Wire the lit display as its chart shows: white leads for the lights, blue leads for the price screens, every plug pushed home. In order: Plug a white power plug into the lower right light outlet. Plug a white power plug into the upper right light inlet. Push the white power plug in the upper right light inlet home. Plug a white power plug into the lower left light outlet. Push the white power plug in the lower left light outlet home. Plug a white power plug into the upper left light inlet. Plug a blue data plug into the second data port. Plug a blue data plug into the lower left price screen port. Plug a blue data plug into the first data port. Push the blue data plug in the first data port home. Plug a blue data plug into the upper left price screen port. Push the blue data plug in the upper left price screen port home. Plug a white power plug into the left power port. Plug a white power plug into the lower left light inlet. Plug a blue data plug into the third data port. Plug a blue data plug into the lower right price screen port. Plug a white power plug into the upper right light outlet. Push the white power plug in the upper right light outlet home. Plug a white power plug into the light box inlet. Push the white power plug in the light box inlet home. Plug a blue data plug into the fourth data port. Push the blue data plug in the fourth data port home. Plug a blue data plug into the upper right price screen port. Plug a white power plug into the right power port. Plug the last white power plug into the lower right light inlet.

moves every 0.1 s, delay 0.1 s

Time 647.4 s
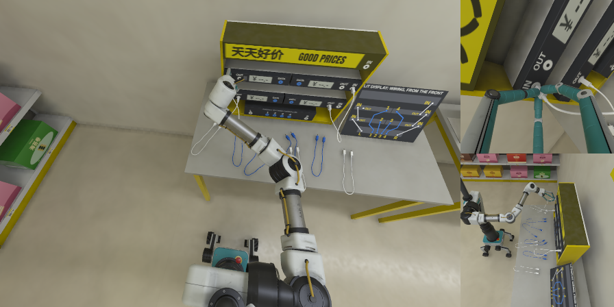C563 R495662436504552585485585449004t500500697i510508699m491508699e549665316

R506502506502500517500
R504502505502501514500
R502502505502501510500
hold
hold
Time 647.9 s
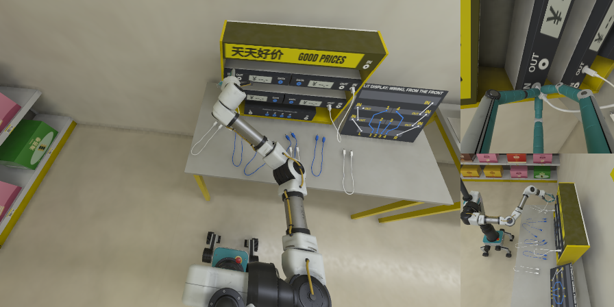C563 R495662436495550587469582451004t500499697i510508699m491508699e553670315

Rt500509497i460485479
hold
Rt500509497
hold
R500501501t500505498i479492491m521492491
R500501500t500501500i500500501m500500501
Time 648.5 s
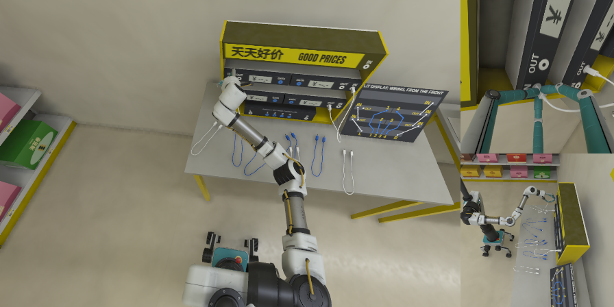C563 R496662436495549587468582452004t500499697i510508699m490508699e553670315

R500501499t500499500i501500500m499500500
R499500498t500498500i501500500m499500500
R499500493t500498499i501501499m499501499
R498498486t500497500i502502500
R496497475t500486501i507504500m493504500
